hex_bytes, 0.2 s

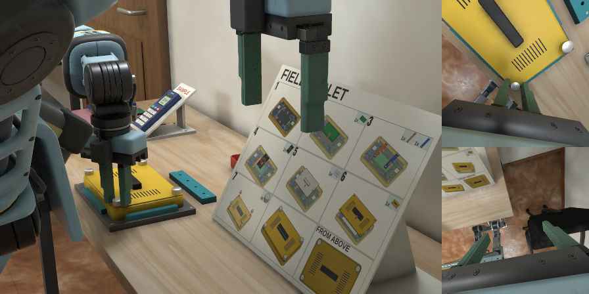R 52 182 696, 0 100 -1, 42 -1 -91, 110. L -199 471 1198, 0 100 0, 88 0 -48, 25. Base. Camera 1283, -1 31 95, 100 3 0

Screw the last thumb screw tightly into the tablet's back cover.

8008008008008008000008008008008038037F6E9D800800800
